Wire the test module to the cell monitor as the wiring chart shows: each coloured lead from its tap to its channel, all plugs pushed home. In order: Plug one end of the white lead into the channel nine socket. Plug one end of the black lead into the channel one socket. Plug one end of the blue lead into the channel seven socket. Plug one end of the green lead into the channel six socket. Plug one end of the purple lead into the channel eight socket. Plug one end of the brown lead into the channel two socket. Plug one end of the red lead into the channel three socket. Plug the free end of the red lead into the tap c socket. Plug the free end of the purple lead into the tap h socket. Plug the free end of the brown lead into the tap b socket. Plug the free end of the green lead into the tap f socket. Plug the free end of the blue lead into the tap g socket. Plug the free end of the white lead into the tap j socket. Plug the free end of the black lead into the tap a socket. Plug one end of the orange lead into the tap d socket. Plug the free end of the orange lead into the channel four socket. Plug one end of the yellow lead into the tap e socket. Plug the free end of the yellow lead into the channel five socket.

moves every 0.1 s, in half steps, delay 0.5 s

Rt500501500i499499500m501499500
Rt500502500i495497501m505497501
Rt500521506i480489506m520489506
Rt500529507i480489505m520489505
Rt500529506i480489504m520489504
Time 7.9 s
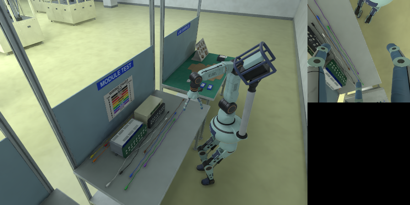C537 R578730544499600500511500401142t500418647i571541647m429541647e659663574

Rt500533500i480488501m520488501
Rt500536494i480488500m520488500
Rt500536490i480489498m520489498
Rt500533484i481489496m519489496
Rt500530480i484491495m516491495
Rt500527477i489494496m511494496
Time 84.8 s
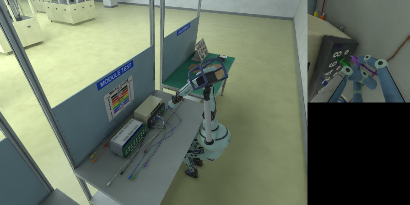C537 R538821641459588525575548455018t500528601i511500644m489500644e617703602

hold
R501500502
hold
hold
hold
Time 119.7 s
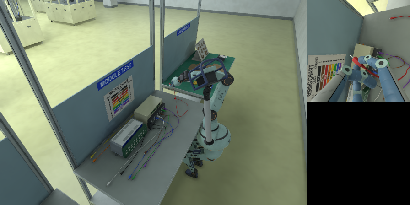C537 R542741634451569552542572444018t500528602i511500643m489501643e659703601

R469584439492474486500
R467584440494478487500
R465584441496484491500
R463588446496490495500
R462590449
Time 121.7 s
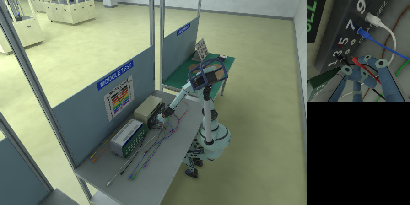C537 R507822589453585524575553460018t500528602i511500643m489501643e595709595

R492498506499502498500
R493500505
R491500504
hold
hold
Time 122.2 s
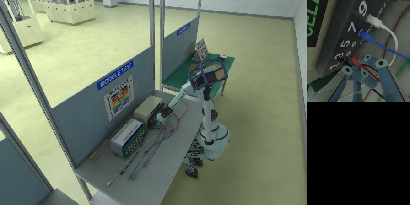C537 R506821590456587524576550457018t500528602i511500643m489501643e594710595

R498500501
hold
hold
R493500503
R488500507
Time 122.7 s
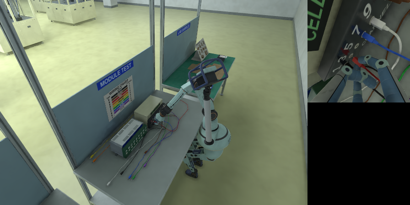C537 R504821591457587524576549457018t500528602i511500643m489501643e593710595

R486500508
R488500507
R486498508
R482498510498502501500
R481500511
R481502511
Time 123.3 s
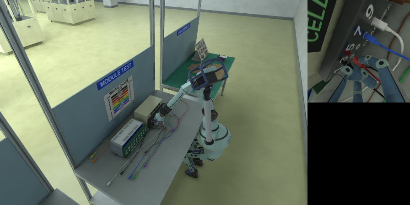C537 R503821592457587524576549457018t500528602i511501643m489502643e592711595

R482502510t500500498
R486504508
R495506502
R502508499
R502508499
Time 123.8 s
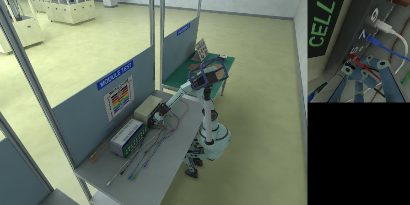C537 R501820593457587524575549456020t500528602i512506644m490507644e592711596

hold
hold
hold
Rt500500502i508505499m492505499
hold
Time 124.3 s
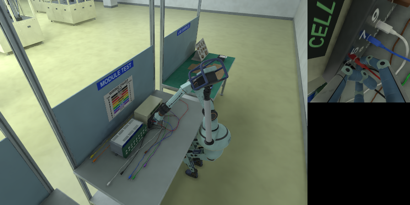C537 R501821593457587523575549456019t500528600i512504644m490506643e592711596

R496502502t500500499i508505499m492505499
Ri506503500m490504499
Ri501500501m487505502
Ri499499501m485505505
Rt500500501i498499501m489502505
Ri498499500m494498504
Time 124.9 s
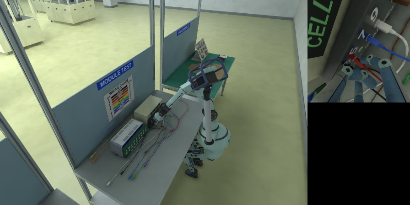C537 R501821593457587524575549456023t500528602i516505643m488507641e592711596

R497504497502500499500t500500502m498495503
Rm502492502
Rm502492502
Rm500492502
R497502499m497494501
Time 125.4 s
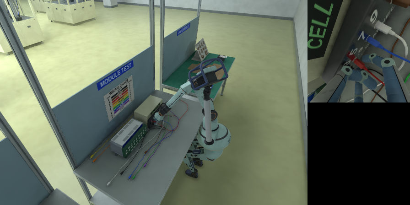C537 R501821594457587524575549456030t500528600i519507644m482510641e592711596

R504502494503502503500m493496500
R512500488505502507500m490499498
R520498485505500507500m491503498
R520498485505500507500m494508498
R511498491m500507500
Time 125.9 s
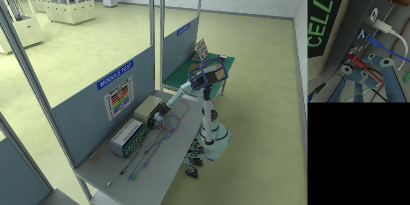C537 R501821593457587524576549457025t500528602i518506643m487507644e592711596

R505500496i498501501m504503503
Ri497502502m507499502
Ri497502502m506499502
Ri498501502m503500503
Rm500501503
